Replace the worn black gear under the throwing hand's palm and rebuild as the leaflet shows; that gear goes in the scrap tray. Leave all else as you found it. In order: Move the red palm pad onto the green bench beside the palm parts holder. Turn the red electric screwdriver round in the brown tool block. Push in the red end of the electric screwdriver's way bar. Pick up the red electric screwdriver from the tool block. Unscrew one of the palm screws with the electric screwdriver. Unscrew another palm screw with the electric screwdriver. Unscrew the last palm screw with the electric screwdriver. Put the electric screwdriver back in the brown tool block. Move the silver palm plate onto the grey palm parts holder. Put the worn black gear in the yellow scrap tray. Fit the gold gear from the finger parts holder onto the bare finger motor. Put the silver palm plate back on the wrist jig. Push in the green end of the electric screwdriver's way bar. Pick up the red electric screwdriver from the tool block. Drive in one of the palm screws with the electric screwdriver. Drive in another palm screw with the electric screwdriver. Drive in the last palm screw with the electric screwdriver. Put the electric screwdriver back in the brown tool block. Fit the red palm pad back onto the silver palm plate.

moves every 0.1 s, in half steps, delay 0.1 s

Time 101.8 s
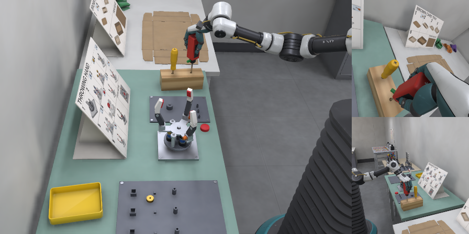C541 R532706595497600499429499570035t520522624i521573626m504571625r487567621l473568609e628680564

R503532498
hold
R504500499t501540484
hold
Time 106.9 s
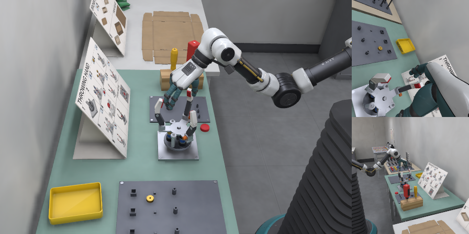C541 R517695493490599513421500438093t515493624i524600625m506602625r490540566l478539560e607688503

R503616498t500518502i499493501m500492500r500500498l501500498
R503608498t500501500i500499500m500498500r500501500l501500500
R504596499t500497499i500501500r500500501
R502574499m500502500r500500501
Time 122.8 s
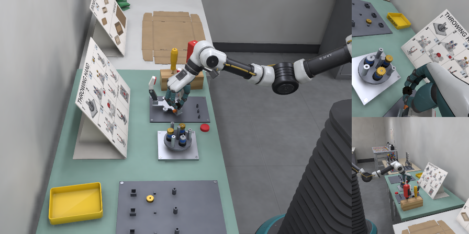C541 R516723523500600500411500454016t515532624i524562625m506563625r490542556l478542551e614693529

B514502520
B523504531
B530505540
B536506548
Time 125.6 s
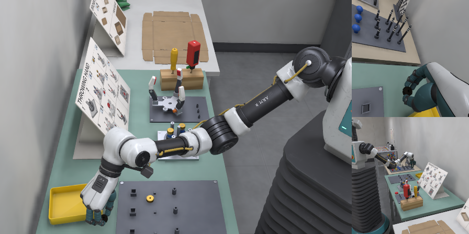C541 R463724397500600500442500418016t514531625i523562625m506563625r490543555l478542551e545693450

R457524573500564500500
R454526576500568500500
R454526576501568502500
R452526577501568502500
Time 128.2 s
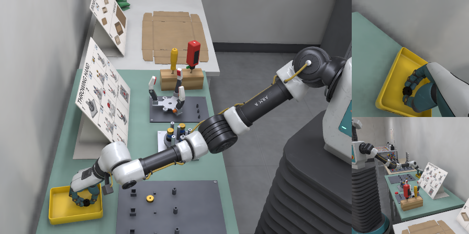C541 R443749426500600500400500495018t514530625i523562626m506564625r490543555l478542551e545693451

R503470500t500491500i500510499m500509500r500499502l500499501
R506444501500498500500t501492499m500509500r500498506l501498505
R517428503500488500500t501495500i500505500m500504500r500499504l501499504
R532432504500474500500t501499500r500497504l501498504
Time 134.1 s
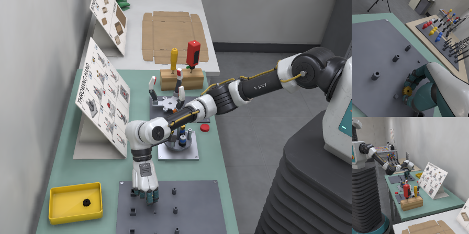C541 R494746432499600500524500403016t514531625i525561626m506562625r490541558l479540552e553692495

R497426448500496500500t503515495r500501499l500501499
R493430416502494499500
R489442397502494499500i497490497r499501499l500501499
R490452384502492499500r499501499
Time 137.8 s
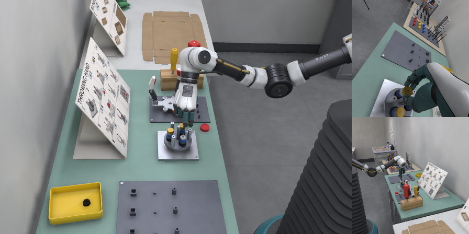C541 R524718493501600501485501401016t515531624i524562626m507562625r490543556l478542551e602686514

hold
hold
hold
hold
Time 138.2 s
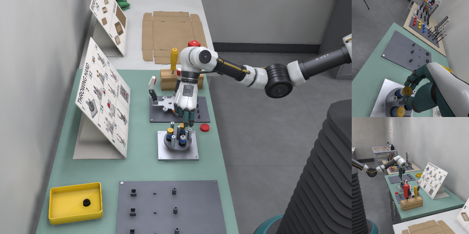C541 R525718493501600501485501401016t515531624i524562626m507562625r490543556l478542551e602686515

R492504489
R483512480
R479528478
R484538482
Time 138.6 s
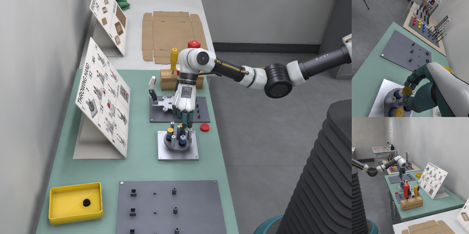C541 R523720491501600500485501401016t515531624i524562626m507562625r490543556l478542551e600684511

R493540490
R498530494
R502514499
hold
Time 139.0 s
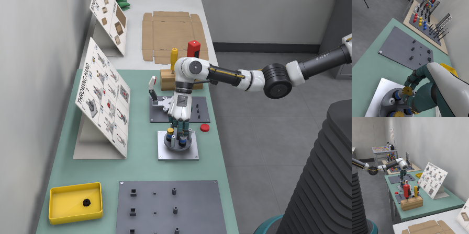C541 R521727489501600500485501401016t515531624i524562626m507562625r490543556l478542551e599683510

hold
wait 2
R504496499
hold
hold
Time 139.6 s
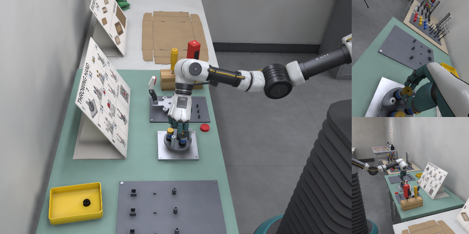C541 R521727489501600501485501401016t515531624i524562626m507562625r490543556l478542551e600683510

hold
hold
R503500500499502498500
R503502500500502497500
R503506500
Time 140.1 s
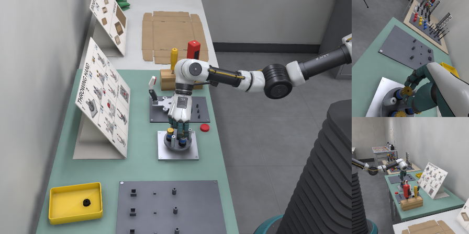C541 R521728490502600500484501401016t515531624i524562626m507562625r490543556l478542551e600683510

R503506498
R504508499
R504508499
R503508500t503515495i498489496m499495498
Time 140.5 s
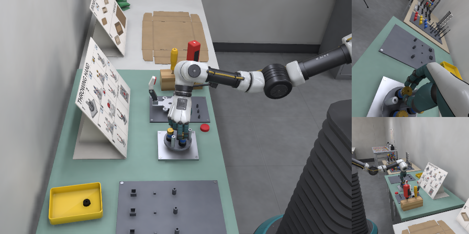C541 R521730490503600501484501401016t515531624i524562626m507562625r490543556l478542551e599683510

R503508500
hold
hold
R504498499500500500500
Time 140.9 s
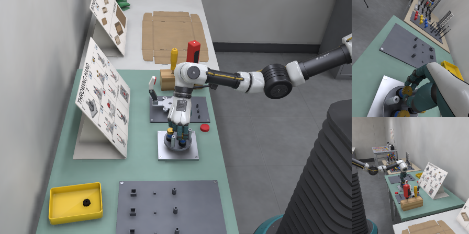C541 R521731490503600501484501401015t515532624i524562626m506561624r490543556l478542551e599683510

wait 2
Rt501507498i499494498m500498499
Rt501500500i500500501m500499500
Rt500498500i500502500m500502500
R503494498t500496500i500504500m500504500
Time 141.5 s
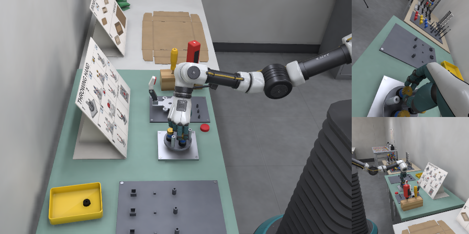C541 R521731490503600500484501401017t515530624i524563626m506562625r490543556l478542551e599683510

R503476498t500493500i500508499m500508500r500499502l500499501
R503454498i499508499m501509500r500499504l501497503
R502442499i500504499m501505500l500499504
R502448499i500501500m501501501r500499507l500499503
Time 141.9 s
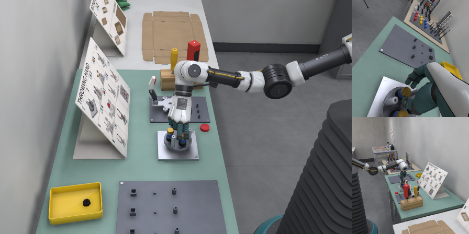C541 R521728490503600500484501401030t515524624i524570625m506569625r490542558l478541552e600683510

R502466499i500499500r500499505l501499506
R503484498r500499505
Rr500500502
hold
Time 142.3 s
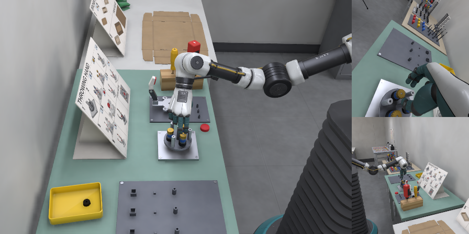C541 R521721490503600501484501401032t515523624i524571625m507570626r490541565l479539558e599682510

Rr500500501
R499490508500504500500t500488500i500512500m500512500
R493478528501510502500t500476500i500524500m500524500
R487462554504520505500t500475500i500525500m500525500
R481450576505528506500
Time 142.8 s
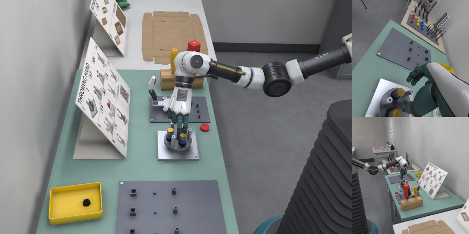C541 R520720492503600501482501402053t515513625i524581626m507581626r490540566l479539559e599682512

R479446590505532506500
R478444595505534506500
R480448599506536508500
R481452600506538508500
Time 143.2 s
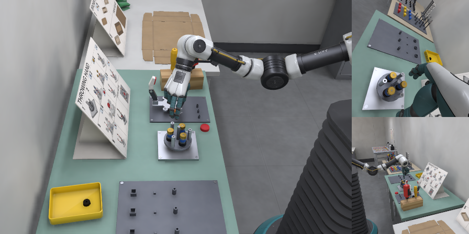C541 R515710510499600504460503408086t515496624i524597625m507597626r490540566l479539559e599680524

R482462605507540510500
R485470605507540510500
R488482605505540511500
R489492604505540511500
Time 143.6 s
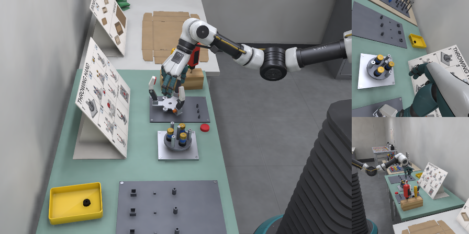C541 R511704530494599509438503422086t515496624i524597625m507597626r490540566l479539559e602678534

R493500589504534509500
R496502570503526508500
R499502543502516506500
hold
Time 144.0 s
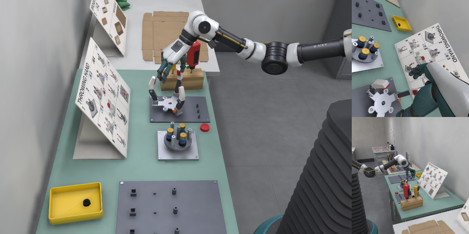C541 R509704545491599512424501435086t515496624i524597625m507597626r490540566l479539559e605678540

hold
R503496498
R503496498500500500500
R503502498
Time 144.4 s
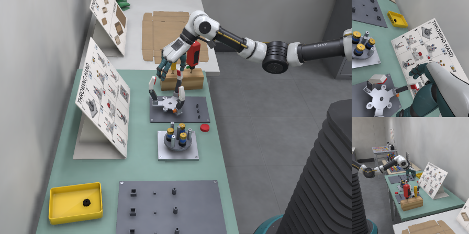C541 R509705548490599512422500438086t515496624i524597625m507597626r490540566l479539559e606679542

R503522498500502500500
R505552496500504500500
R505582496
R502602496
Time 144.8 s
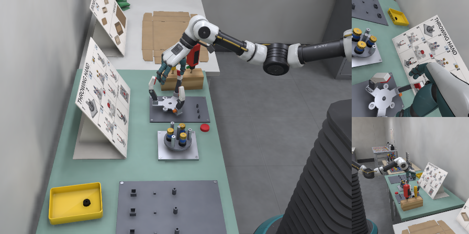C541 R509713548491599512421500439086t515496624i524597625m507597626r490540566l479539559e607682541

R502612499
R503614498
R503602498
R503586498
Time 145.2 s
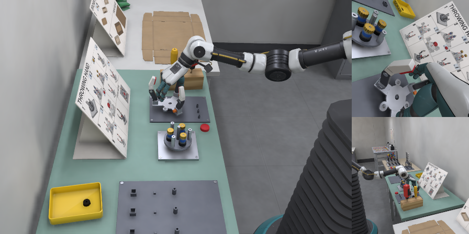C541 R509733548491599512421500439086t515496624i524597625m507597626r490540566l479539559e608685538

R503560498
R504536499
R504514499
hold
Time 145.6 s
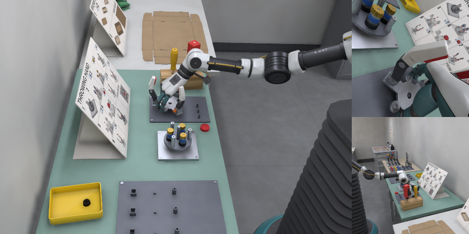C541 R509744548491599512421500439086t515496624i524597625m507597626r490540566l479539559e607685535

R503496498
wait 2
Rt500512500i500488500m500489500
hold
Rt500512500i500497500m500489499
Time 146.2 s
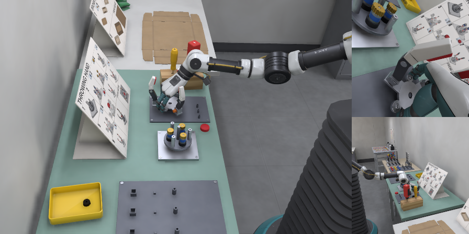C541 R509745548491599512421500439077t514501625i524594625m507592626r490540566l479539559e607685535

Rt501498500i500503500m500488499
Rm500488499
Rt501513501i499490501m499497500r500500499l500501499
Rt502528498i499483500m499494498r500500497l500500498
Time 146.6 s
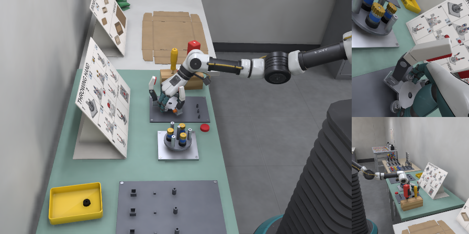C541 R509745548491599512421500439070t514502624i524594625m507580625r490540566l479539559e607685535

Rt503539495i499479500m499489497l501500497
Rm500487497r500500497l501500497
Rt503536494i499478499m500486496r500500497
Rr500500497l500500498
Rr500500497l500500498
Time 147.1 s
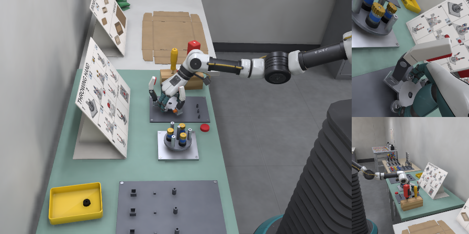C541 R509745548491599512421500439066t514505624i524593625m507580624r490540561l479539555e607685535

hold
R503492498i499478500r500501497l500501498
R503478498
R503462498
R504450495m499486497r500501498l500501498
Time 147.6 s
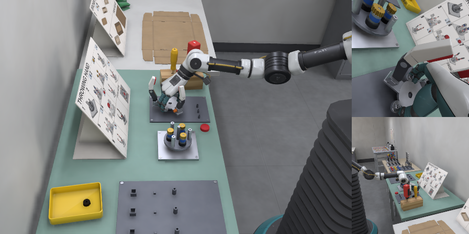C541 R509743548491599512421500439066t514505624i524593625m507580624r490541558l479540553e608686535

R505448486
R506446471
R508448457r499501499l500501499
R511448440
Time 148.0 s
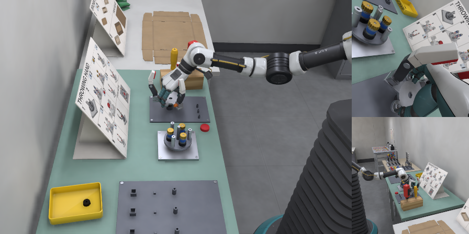C541 R510735544491599512421500439066t514505624i524593625m507580625r490542557l478541551e609687536

R511446430500498500500
R513446423
R513448423
R514460421499500498500
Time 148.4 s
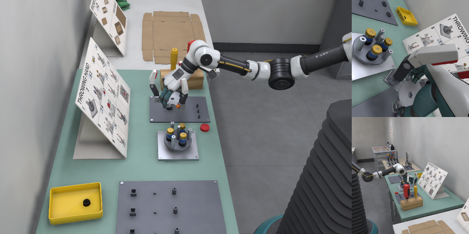C541 R512725530490599512421500439066t514505624i524593625m507580625r490543556l478542550e612692532

R513468416
R515480412
R515488412
R515492412
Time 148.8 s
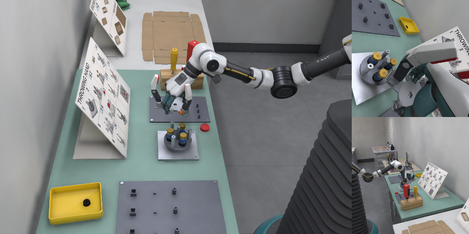C541 R514722516491599512421500439066t514505624i524593625m507580625r490543556l478542550e612695525

R514492411
R515494415
R513496423
R511502440
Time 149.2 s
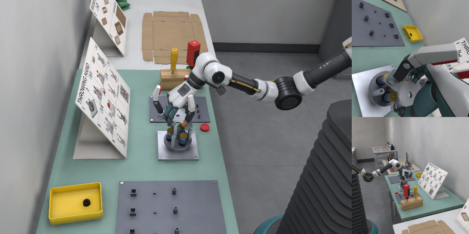C541 R516722499491599512421500439066t514505624i524593625m507580625r490543556l478542550e614699511

R509506459
R506506478
hold
hold
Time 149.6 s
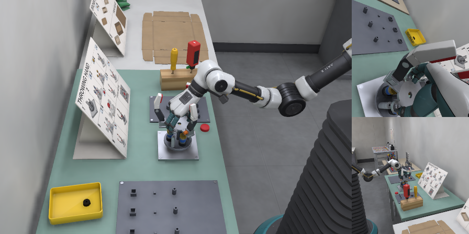C541 R517724493491599512421500439066t514505624i524593625m507580625r490543556l478542550e614700506

hold
R503494498501500502500
R502496496505502504500
R502500496508504507500
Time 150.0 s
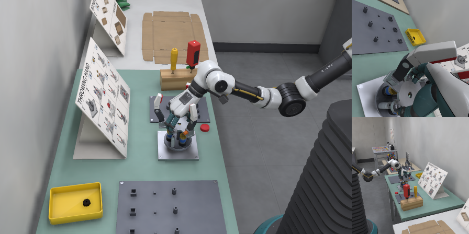C541 R517724493491599512421500439066t514505624i524593625m507580625r490543556l478542550e615700506

R502502496
R503504498504502502500
R503504498
R503506498
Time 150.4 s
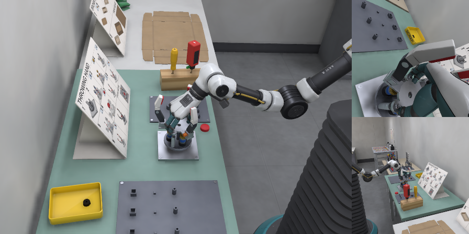C541 R517726493489598516420500440066t514505624i524593625m507580625r490543556l478542550e616701504

R503506498
R502506499
R502504499
R503504498
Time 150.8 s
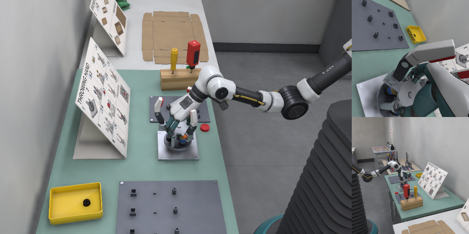C541 R517728493489598516420500440066t514505624i524593625m507580625r490543556l478542550e617701504

R503502498
R503504498
hold
hold
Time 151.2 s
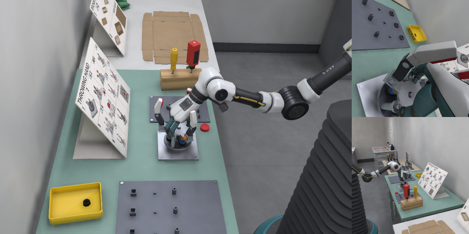C541 R517729493488598516420500440066t514505624i524593625m507580625r490543556l478542550e617702504

R503502500t501527497i499483500m499490498
Rt500509500i500494500m500496499
Rt500499500i500501500m500501500
R503496500t500497500i500503500m500503500
R504476499t501496500i500505500m500505500
R504450499t501494500i500506500m500515500r500500503l500499504
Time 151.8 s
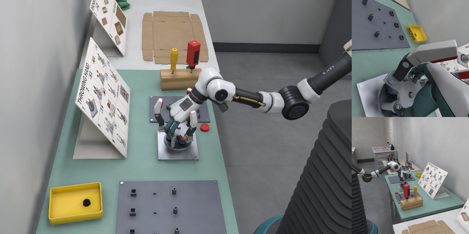C541 R517729493489598516420500440072t514502624i524596625m507582625r490543556l478542550e617702504

R502418499t501496500r500499504l500499503
R502398499t501499500i499498501m499508500r500498507l501498506
R502388499i499493501r500499504l500499502
R503388498r500501503l501498503
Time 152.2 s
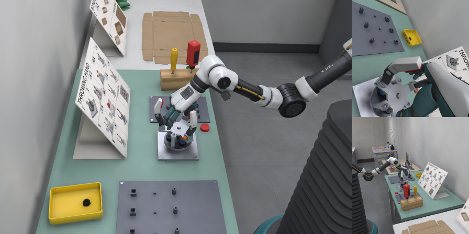C541 R517712493488598516420500440083t515498624i524598625m506595625r490541562l478540556e612698504

R502388499t500501500r500500502l501499503
R502396499r500500502
R502414499
R503438498r500500501l500500501
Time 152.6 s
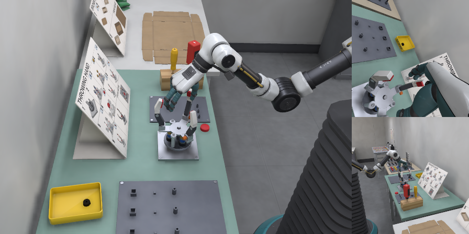C541 R517695493488598516420500440080t515499624i523594626m506595625r490541564l479539558e607692503

R503466498r500499501
hold
Rr500499501
hold
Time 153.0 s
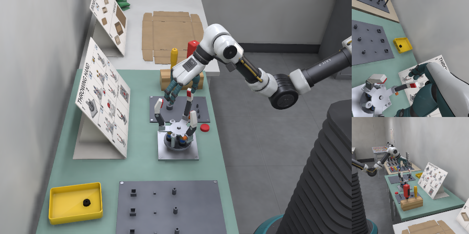C541 R517689493489598516420500440080t515499624i523594626m506595625r490540566l479538559e603688502

hold
Ri500501500m500499500
Rt500497500i498504500m499488499
Rt500493500i495508499m499461482
Rt500490499i493509498m500454463
Rt500492499i494507498m501466456
Rt500495499m501485470
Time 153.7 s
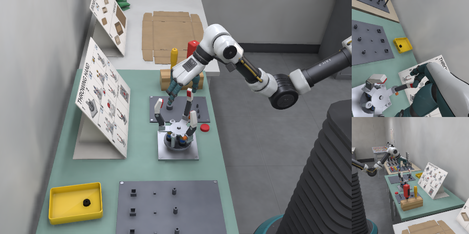C541 R517689493489598516420500440071t515491624i518603624m505551599r490540566l479538559e603688502

Rm501496488
Rm500498493
hold
hold
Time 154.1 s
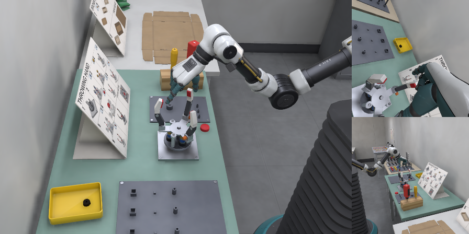C541 R517689493489598516420500440072t515488623i515606623m506544578r490540566l479538559e603688502

Rm500500499
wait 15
R508496521508500504500t500503501i500494502
R515498548517500510500t500512501i500482502
R525502578526500516500
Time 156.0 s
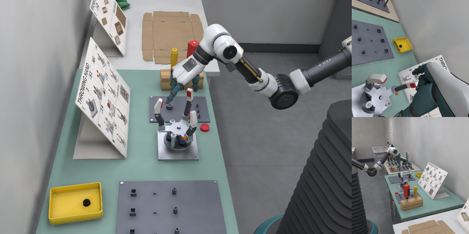C541 R517689494488598517420501440071t515488623i515605624m506543574r490540566l479538559e604688502

R530508595530500518500t500513500
R531514604534500520500t500504500
R529522605536500518500t500502500
R528530603537500520500t500503500
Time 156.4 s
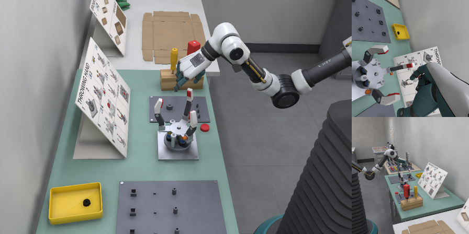C541 R522691514476590537420503441048t515502624i515588625m506543574r490540566l479538559e613697516

R528534603537500520500
R530540602537498520500
R530540599537498517500
R531542601539496516500
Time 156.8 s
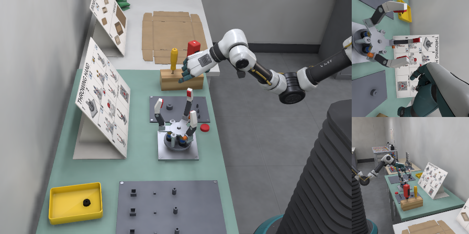C541 R526697532466577554419506441046t515505624i515588625m506543574r490540566l479538559e623703529

R533542600540496518500
R534542601542494517500
R534542601542492514500
R535540603544490510500
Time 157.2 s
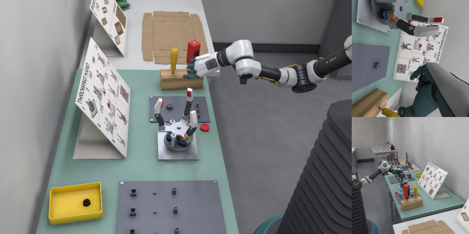C541 R532706555456554572420513442045t515505624i515588625m506543574r490540566l479538559e645702553

R535540603543490508500
R535538598542488507500
R531536594540488503500
R525528576533490501500
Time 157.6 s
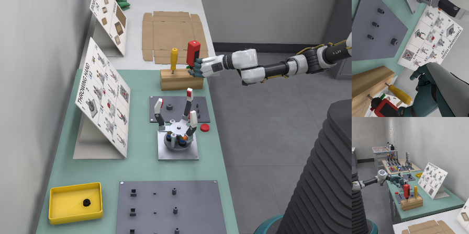C541 R537712572450533580423524441045t515505624i515588625m506543574r490540566l479538559e655693567

R518520556523494501500
R510510527513496501500
hold
hold
